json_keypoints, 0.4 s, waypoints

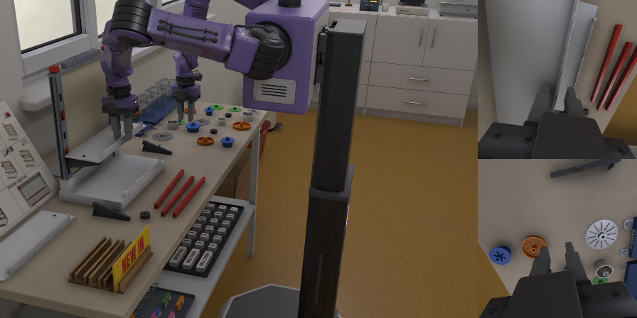R 444 -260 863, 1 0 -100, 100 0 1, 27. L 501 113 927, -2 -1 -100, -100 1 2, 27. Base. Camera -199 1437 1521, 23 -88 -41, -96 -27 3
{"right": {"points": [443.6, -259.4, 982.5, 420.9, -259.8, 862.4, 467.7, -259.8, 862.7]}, "left": {"points": [504.2, 113.9, 1046.6, 478.0, 113.4, 927.2, 524.7, 112.9, 926.1]}, "base": [0.0, 0.0, 0.000]}

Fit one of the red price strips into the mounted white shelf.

{"right": {"points": [443.5, -259.4, 982.6, 420.8, -259.8, 862.5, 467.7, -259.8, 862.8]}, "left": {"points": [457.2, 110.9, 1072.1, 431.0, 110.5, 952.7, 477.6, 109.9, 951.6]}}
